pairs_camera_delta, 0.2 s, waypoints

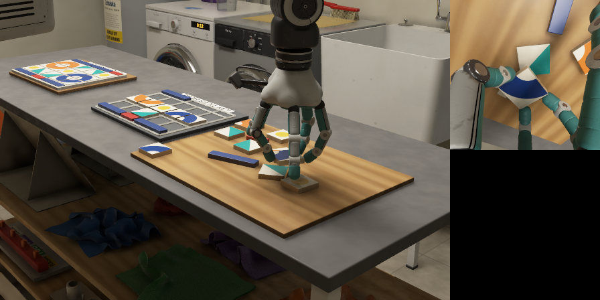R 110 3 1039, -1 93 36, 96 -10 27, 50, tips 0 -33 147, 103 -34 137, 19 26 147, -19 26 146, -102 -33 138. Base. Camera 436, 1 -93 -36

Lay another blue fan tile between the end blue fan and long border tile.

position x=-32 y=-14 z=+35 rotation rx=+0.2 ry=+8.3 rz=+3.6 grip=-15 thumb thumb_x=+0 thumb_y=+4 thumb_z=-1 index index_x=-2 index_y=+1 index_z=+1 middle middle_x=-1 middle_y=-4 middle_z=-1 ring ring_x=+0 ring_y=-2 ring_z=+0 little little_x=+0 little_y=+0 little_z=+0
